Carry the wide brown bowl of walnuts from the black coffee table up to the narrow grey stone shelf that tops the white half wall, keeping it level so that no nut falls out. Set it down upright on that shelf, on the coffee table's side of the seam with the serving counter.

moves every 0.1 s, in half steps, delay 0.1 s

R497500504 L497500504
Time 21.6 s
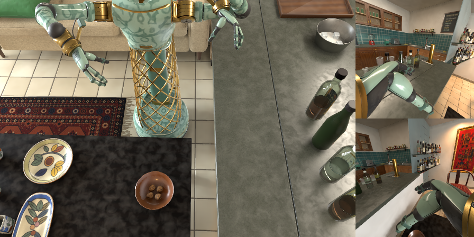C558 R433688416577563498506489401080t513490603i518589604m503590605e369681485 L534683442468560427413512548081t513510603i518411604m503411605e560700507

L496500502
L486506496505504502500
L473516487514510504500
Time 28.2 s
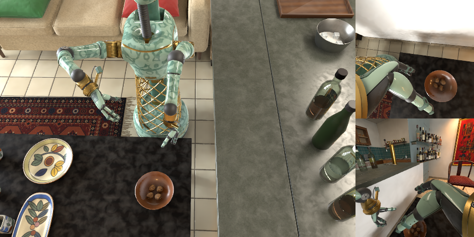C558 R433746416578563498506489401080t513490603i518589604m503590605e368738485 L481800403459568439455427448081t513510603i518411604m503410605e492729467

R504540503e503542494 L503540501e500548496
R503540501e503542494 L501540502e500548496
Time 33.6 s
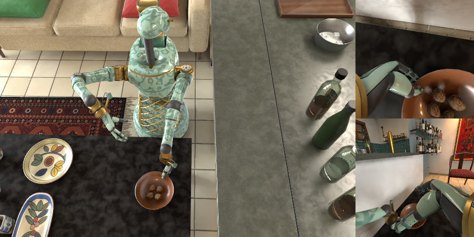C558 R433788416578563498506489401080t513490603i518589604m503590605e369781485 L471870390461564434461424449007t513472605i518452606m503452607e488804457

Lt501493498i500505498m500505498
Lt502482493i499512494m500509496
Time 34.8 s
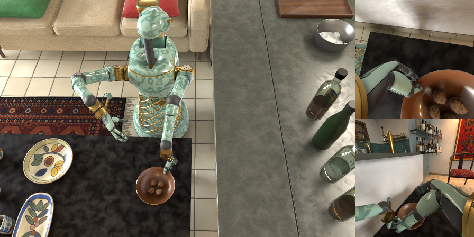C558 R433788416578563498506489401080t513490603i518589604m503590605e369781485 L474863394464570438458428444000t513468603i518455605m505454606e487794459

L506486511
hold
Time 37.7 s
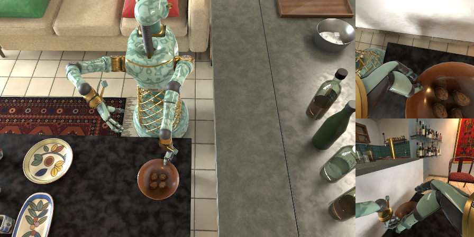C558 R433766416578563498506489401080t513490603i518589604m503590605e370761485 L475838396464570439457429444000t515468603i518455605m501457605e487769460

R502464504e502468495 L501462502e503474496
R504464503e503468494 L502462504e501472497
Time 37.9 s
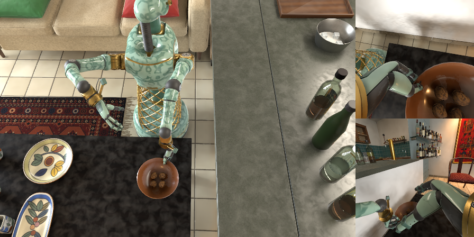C558 R433762416578563498506489401080t513490603i518589604m503590605e369757485 L475834396464570439457429444000t515468603i518455605m501457605e487766460

R502468504e502468495 L503466505e501474497
R502468504e502468495 L502464504e503476496
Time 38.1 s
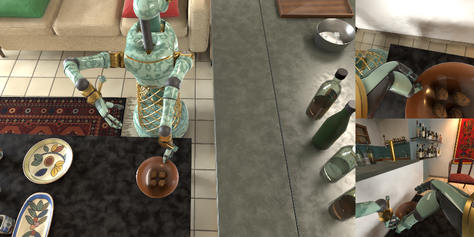C558 R433758416578563498506489401080t513490603i518589604m503590605e369753485 L475831396464570439457429444000t515468603i518455605m501457605e487762460

R502468504e502470492 L502464504e503476496
R502468504e502470492 L502466504t499476488m503511493e500478496
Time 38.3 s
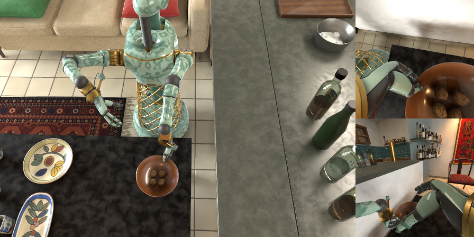C558 R433755416578563498506489401080t513490603i518589604m503590605e369750485 L475827396464570439457429444000t515468603i518455605m501457605e487758460

R502470504e501470493 L502468504e500478496
R502466504e501468493 L502464504e502476495
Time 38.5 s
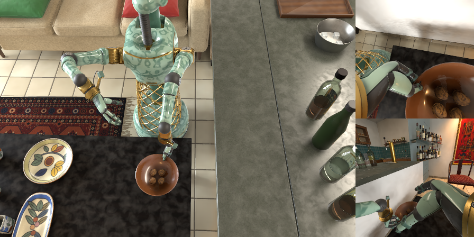C558 R433751416577563498506489401080t513490603i518589604m503590605e369746485 L475823396464570439457429444000t514468603i518455605m503456605e487755460

R502462504e503466494 L502460504e503472496
R504466503e503468494 L502462504e503474496
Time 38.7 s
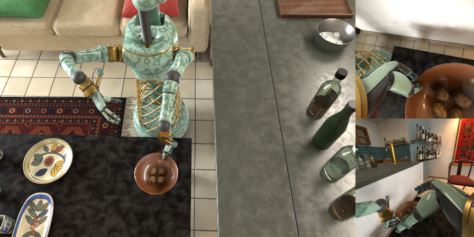C558 R432747416578563498506489401080t513490603i518589604m503590605e369742485 L475820396464570439457429444000t514468603i518455605m505455605e487751460

R504468503e502470492 L502466504e502478495
R502466504e502468492 L502466504e500476496
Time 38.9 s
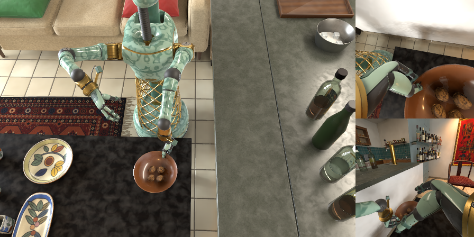C558 R433744416578563498506489401080t513490603i518589604m503590605e369739485 L475816396464570439457429444000t514468603i518455605m505455605e487747460

R502464504e502466495 L502462504e501474497
R502466504e502468495 L502464504e503474496
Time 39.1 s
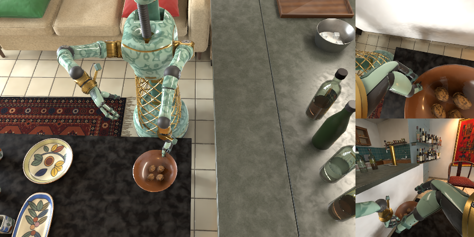C558 R433740416578563498506489401080t513490603i518589604m503590605e369735485 L475812396464570439457429444000t514468603i518455605m505455605e487743460

R502466504e503468494 L502462504e503474496
R502468504e503468494 L502464504e503476496
